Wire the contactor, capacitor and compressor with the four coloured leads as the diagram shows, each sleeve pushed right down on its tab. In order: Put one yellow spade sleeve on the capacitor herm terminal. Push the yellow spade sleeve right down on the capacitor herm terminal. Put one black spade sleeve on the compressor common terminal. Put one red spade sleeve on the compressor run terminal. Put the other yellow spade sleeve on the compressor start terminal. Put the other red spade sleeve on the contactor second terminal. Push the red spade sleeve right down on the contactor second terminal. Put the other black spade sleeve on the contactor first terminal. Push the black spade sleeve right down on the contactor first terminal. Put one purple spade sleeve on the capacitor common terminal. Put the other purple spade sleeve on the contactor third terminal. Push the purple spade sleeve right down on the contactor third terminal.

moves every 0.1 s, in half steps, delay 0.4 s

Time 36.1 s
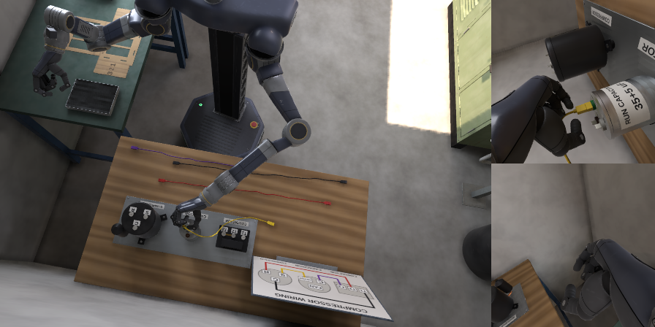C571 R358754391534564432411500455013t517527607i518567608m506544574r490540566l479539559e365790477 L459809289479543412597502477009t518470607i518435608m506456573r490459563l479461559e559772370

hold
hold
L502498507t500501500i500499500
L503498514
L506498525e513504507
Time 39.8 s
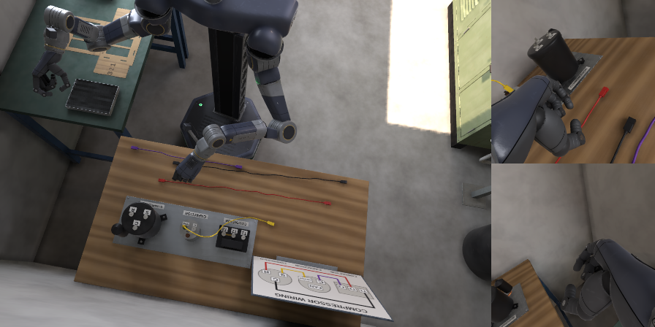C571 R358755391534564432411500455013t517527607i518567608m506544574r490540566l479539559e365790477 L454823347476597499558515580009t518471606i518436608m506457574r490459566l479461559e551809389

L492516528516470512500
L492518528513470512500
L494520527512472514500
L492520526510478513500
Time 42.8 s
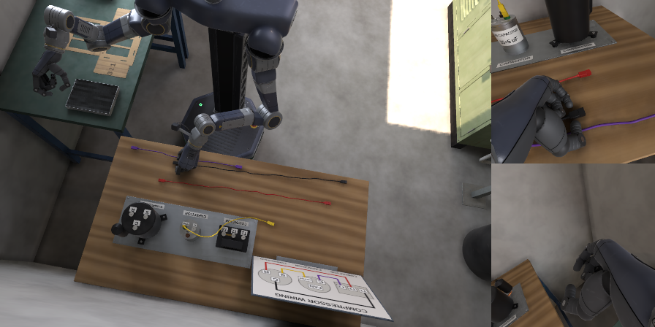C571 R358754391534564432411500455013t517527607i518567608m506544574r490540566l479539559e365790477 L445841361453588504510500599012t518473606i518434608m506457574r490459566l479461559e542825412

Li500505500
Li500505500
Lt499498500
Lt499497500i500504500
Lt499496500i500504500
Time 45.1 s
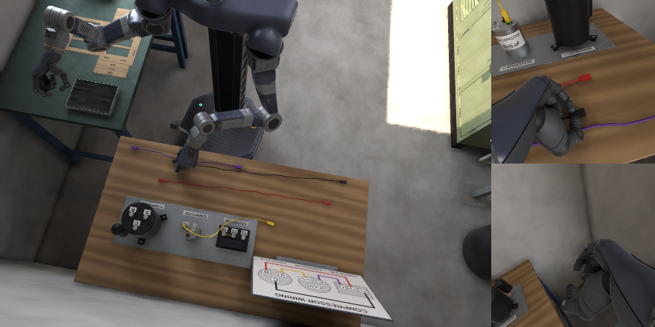C571 R358755391534564432411500455013t517527607i518567608m506544574r490540566l479539559e365790477 L445835361453588504510500600001t518466606i519444608m507455564r490459558l478459552e540823406

L470442499476522482500
L466440498477522484500e462446430
L462438497477522484500e456440433
L459436494476522482500e452438443
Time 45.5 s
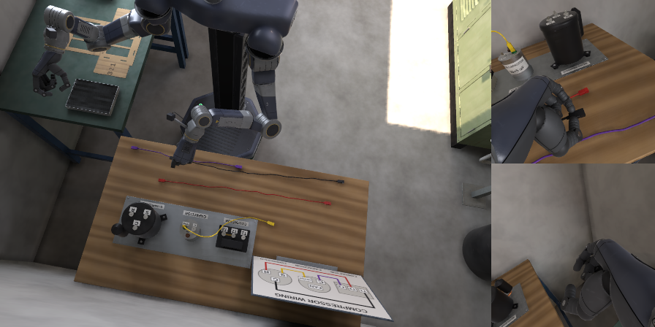C571 R358755391534564432410500455013t517527607i518567608m506544574r490540566l479539559e365790477 L443824361463593497523512596002t517466606i518443609m507455562r490458556l478458551e537816392

L457438495476522482500e449438452
L456440494477522484500e451438459
L457442492477522484500
L459444491476522482500
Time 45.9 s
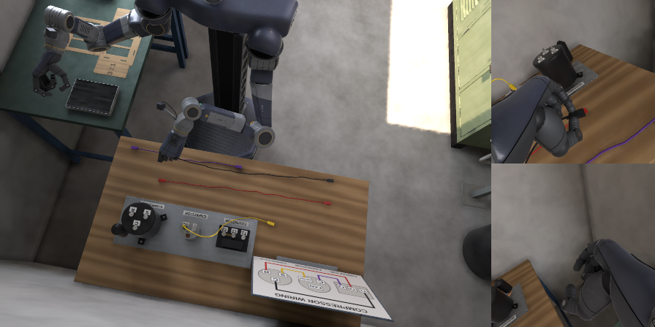C571 R358755391534564432410500455013t517527607i518567608m506544574r490540566l479539559e365790477 L435811360474595485542525587002t517466606i518443609m507455562r490457556l478458550e527803378

L462450488476520482500
L463456487477522484500
L467462485477522484500
L473470485477522484500t503488494i502512493
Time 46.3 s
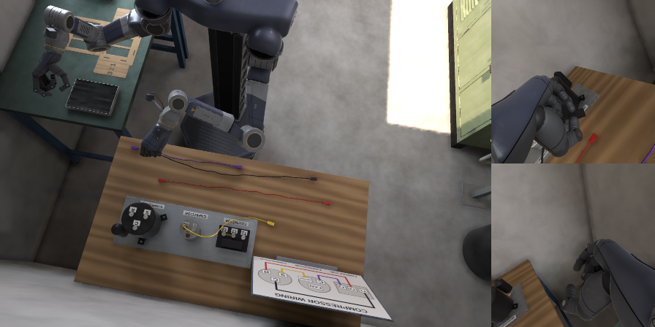C571 R358755391534564432410500455013t517527607i518567608m506544574r490540566l479539559e365790477 L425798358484594471559533574001t517466606i519443609m507455562r490457556l478458550e516789371

L480478483477522484500
L487486479476522482500e505468489
L495494465476522482500r500499500
L502500449477522484500t502489494i499511493
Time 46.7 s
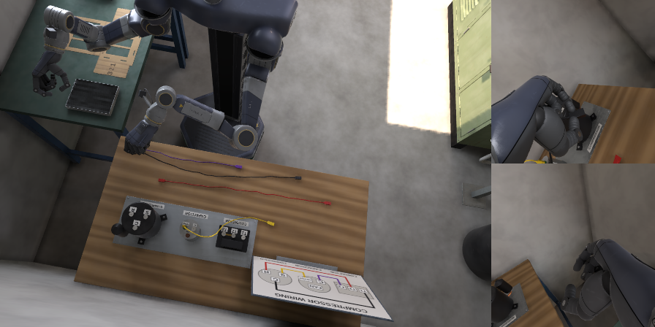C571 R358755391534564432410500455013t517527607i518567608m506544574r490540566l479539559e365790477 L416788354491589456575535556001t517466606i519443609m507455562r490457556l478458550e511780368

L506502431478524485500t502488494i499512492
L508502414478524485500t502485492i500514491
L511502405478522485500t503483490i502516489e537482491
L513502402479522488500t503481489i501517487e534476491
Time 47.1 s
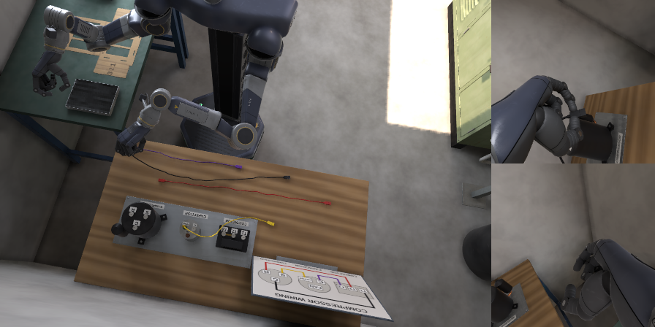C571 R358755391534564432411500455013t517527607i518567608m506544574r490540566l479539559e365790477 L413786347494581442588532536001t518466606i522444609m507455562r490457556l478458550e513774365

L513502402479522488500t504479487i503519486
L513504402480520486500t504477485i505521484
L513504402480522486500
L513506405478524485500
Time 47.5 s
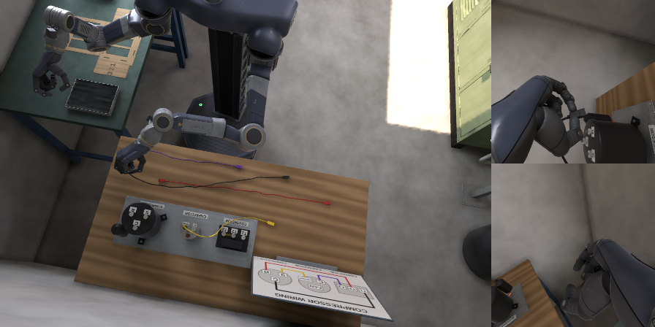C571 R358755391534564432411500455013t517527607i518567608m506544574r490540566l479539559e365790477 L414786327492571430596525515001t518466607i519444609m507455562r490457556l478458550e521770363

L514504416477524484500
L511506430478522485500
L506512448480518489500
L502524466484516490500
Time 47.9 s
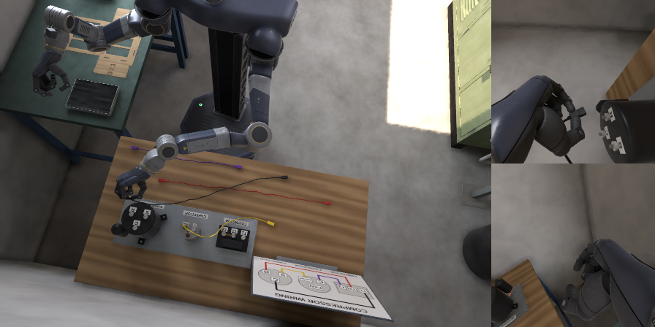C571 R358755391534564432410500455013t517527607i518567608m506544574r490540566l479539559e365790477 L416787304487561422599516496001t520466607i518444608m507455562r490457556l478458550e524765362

L502534483490510493500t500480488i504518488
L501536496t499485491i503514491m500500499r499499499e492514503
L501524501t499489494i502510494e493508502
Li502511493r500500499
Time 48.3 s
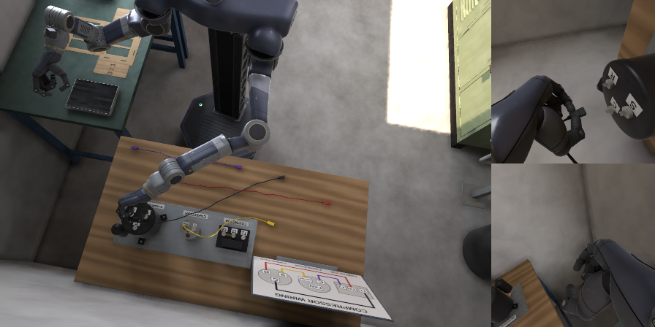C571 R358755391534564432410500455013t517527607i518567608m506544574r490540566l479539559e365790477 L417789289480550416598504480001t520466607i518444608m507455562r490457556l478458550e521764362

Lm500500501r500501500
hold
hold
hold
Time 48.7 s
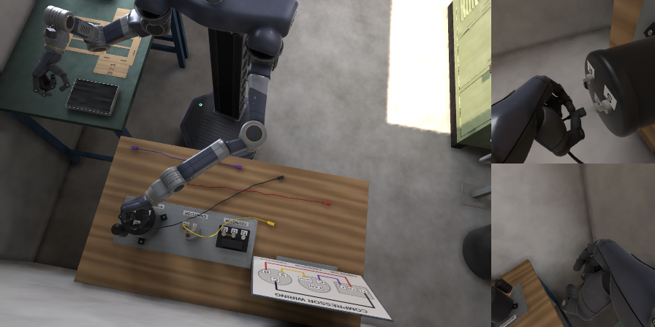C571 R358755391534564432411500455013t517527607i518567608m506544574r490540566l479539559e365790477 L417796287479548415597501477001t520466607i518444609m507455561r489456555l478458550e520766363

L504496504
hold
L504498504
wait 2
L503504503503498494500
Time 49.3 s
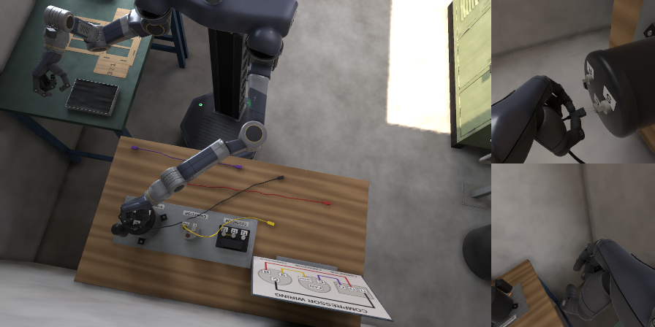C571 R358755391534564432411500455013t517527607i518567608m506544574r490540566l479539559e365790477 L417795287479548415597501476001t520466607i518444609m507455562r490457555l478458550e520766363

L503510503504498490500
L502508504t498489494
L502506504
L503504503
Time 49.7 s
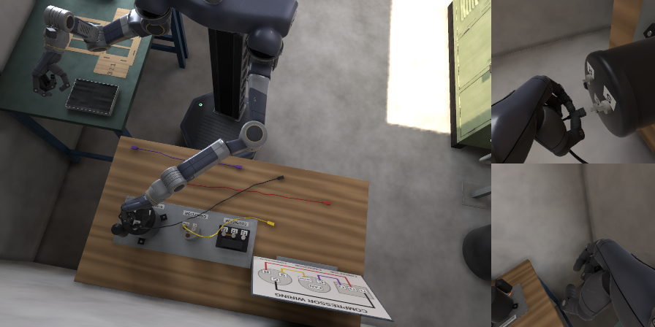C571 R358755391534564432411500455013t517527607i518567608m506544574r490540566l479539559e365790477 L417796288479548415597500477001t520466607i518444609m507455562r490457555l478458550e519765363

L504504501
L504506501
L507508498
L508510497501500499500t501488493i503512492
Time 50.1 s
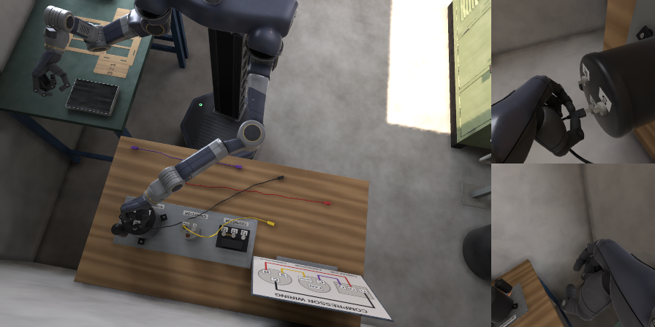C571 R358755391534564432411500455013t517527607i518567608m506544574r490540566l479539559e365790477 L417798288482550415597497477002t518466607i518444609m507455562r490457555l478458550e518765363

L511512497t501486492i503515490
Lt502483491i504517489
L507510498t502481489i504519487
L507510498t503479487i505520485
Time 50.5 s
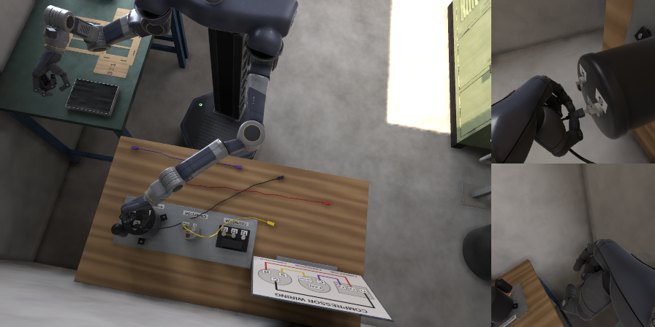C571 R358754391534564432411500455013t517527607i518567608m506544574r490540566l479539559e365790477 L417799287482550415597497477001t517466606i518443609m507455562r490457555l478458550e518766363

Lt503477485i505522483
hold
L508510500500500500500t504475482i506525480l500501501
L510516498502500507500t504472480i506526477
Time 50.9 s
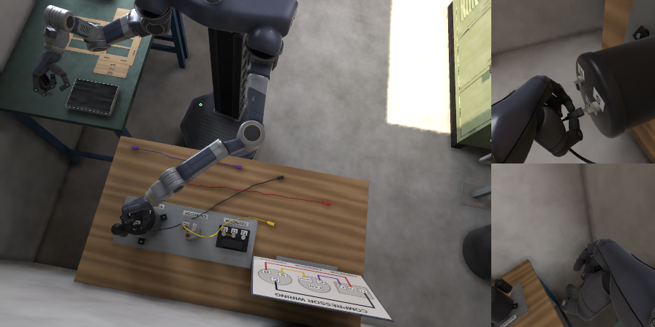C571 R358755391534564432410500455013t517527607i518567608m506544574r490540566l479539559e365790477 L417799287482550416597497477001t517466606i518443609m507455562r490457555l478458550e518767363

L510522498505500515500t505472479
L511528500505500518500i507527476l501500500
L513534498505500518500
L513538498507500518500
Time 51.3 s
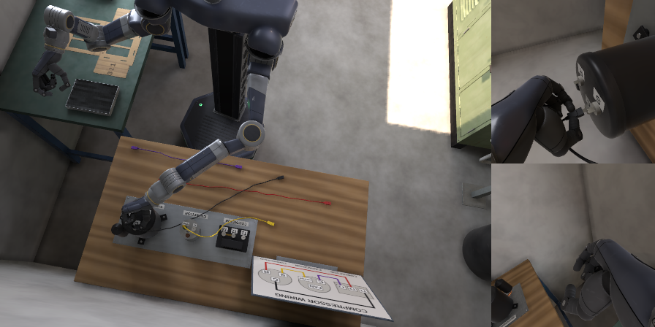C571 R358755391534564432411500455013t517527607i518567608m506544574r490540566l479539559e365790477 L417799287481550416597498477001t517465606i519443609m507455562r490457555l478458551e519768363

L513540498507500515500
L510530498504500510500t507476483
L508522500
hold
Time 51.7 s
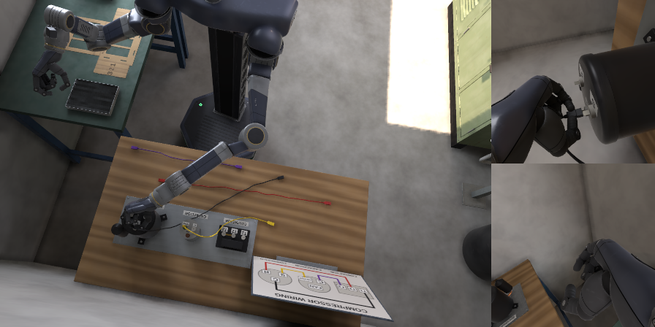C571 R358754392534564431411500455013t517527607i518567608m506544574r490540566l479539559e365790477 L418800287473549417596514477000t514463605i518440609m507455562r490457555l478458551e521777365

hold
L507526498
L507530498
L507534498
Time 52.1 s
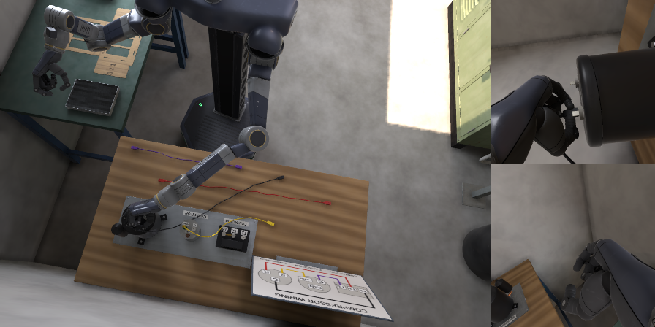C571 R358754391534564432411500455013t517527607i518567608m506544574r490540566l479539559e365790477 L418802287469549418595522477000t514461603i518439609m507455562r490457555l478458551e522781366

L507534498
L507538498
L507542498
L507542498
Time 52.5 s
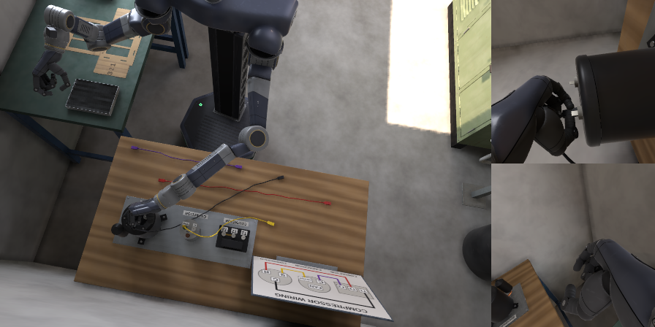C571 R358754392534564431411500455013t517527607i518567608m506544574r490540566l479539559e365790477 L418803287469548418595522477000t513460603i518438609m507455562r490457555l478458551e521782366

Lt510480488
hold
hold
L501526501500500489500
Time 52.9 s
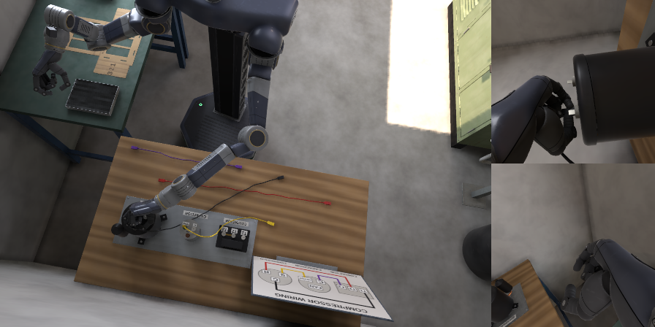C571 R358754392534564431411500455013t517527607i518567608m506544574r490540566l479539559e365790477 L419804287469548418595523477000t511458601i518438609m507455562r490457555l478458551e521783367

L499518504500500483500e500462486
L496510504500500480500
L494502506498500482500
L493496507497502483500
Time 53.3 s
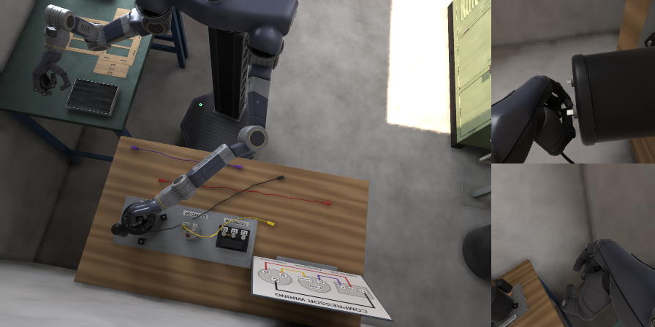C571 R358754392534564431411500455013t517527607i518567608m506544574r490540566l479539559e365790477 L419804287469548418595522477000t511458601i518438609m507455562r490457555l478458551e521781366

L490490507497502483500
L493490507t509478484
hold
hold
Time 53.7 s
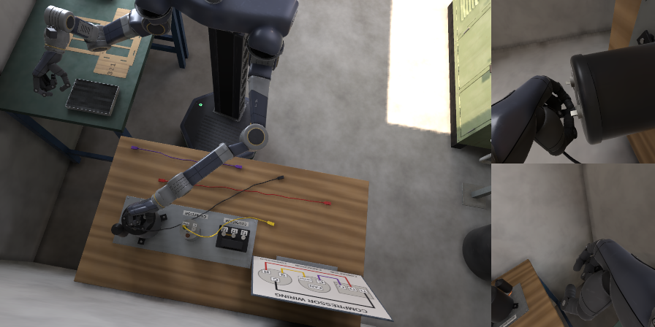C571 R358755391534564432411500455013t517527607i518567608m506544574r490540566l479539559e365790477 L418803287476550417597510478000t512460603i518439609m507455562r490457555l478458551e521772364

hold
L496496507t504487493i504517490
L496498507t500499500i500501500
Lt500501500i500498500
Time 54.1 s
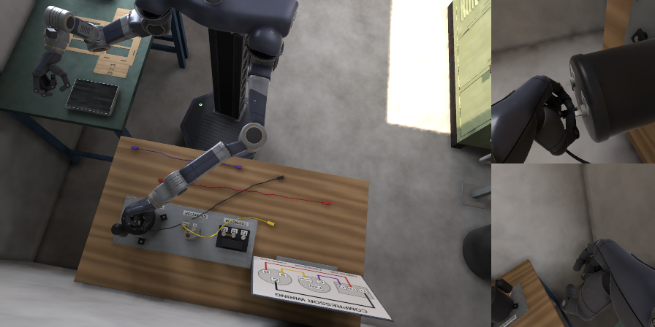C571 R358754391534564432411500455013t517527607i518567608m506544574r490540566l479539559e365790477 L418803287478551416597504477000t514461604i518440609m507455562r490457555l478458551e520770363

Lt500502500i500496500
Lt500503501i500495500
L503500503t500502501
Lt500501500
hold
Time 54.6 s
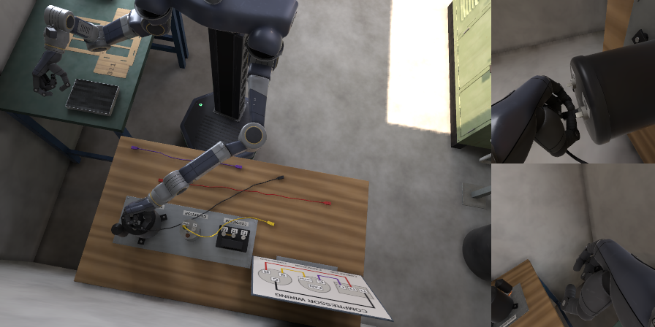C571 R358754391534564432410500455013t517527607i518567608m506544574r490540566l479539559e365790477 L417802287478550416597504477002t514464605i518440610m507455562r490457555l478458551e520770363

Lt500500499
hold
hold
Lt501500500i500500499m500501502r500501501l500501501
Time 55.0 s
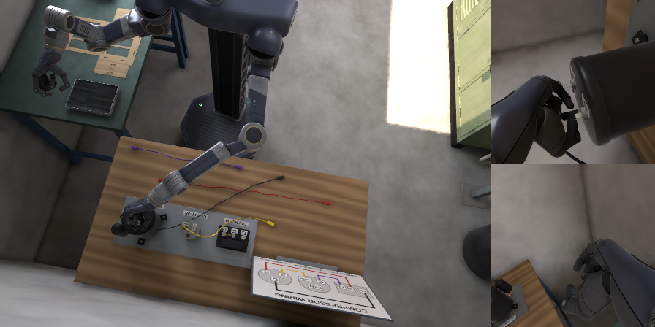C571 R358755391534564432410500455013t517527607i518567608m506544574r490540566l479539559e365790477 L417803287478551417597504477006t514466605i518436610m507455562r490457555l478458551e520770363

L503490506t502503501i499499499m500502506r500501502
L505480513t503503501m500502507r500501505l500501504
L507468518t503503501i500500499m500501507r500501504
L508456527m500500506r500501506l501501506
L509448537r500501505e524458492
L514444549t500501501r500501505l501501504e535460495
L517454555504496501500r500500502
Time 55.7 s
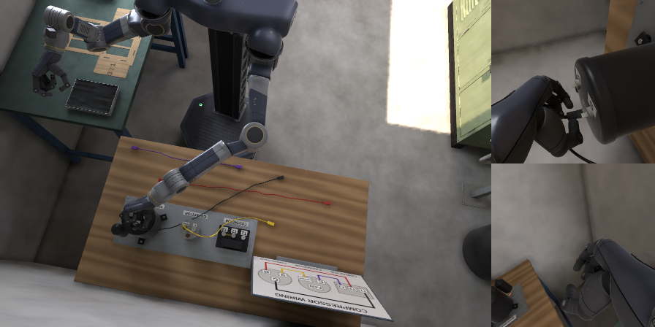C571 R358755391534564432411500455013t517527607i518567608m506544574r490540566l479539559e365790477 L418799289478550416597504477008t517469606i517435608m507457570r490459560l478460554e522767363

L517472552511490505500r500500501
L514488544517484511500m499500501r500500501
L511498532522480515500
L509504525524478518500
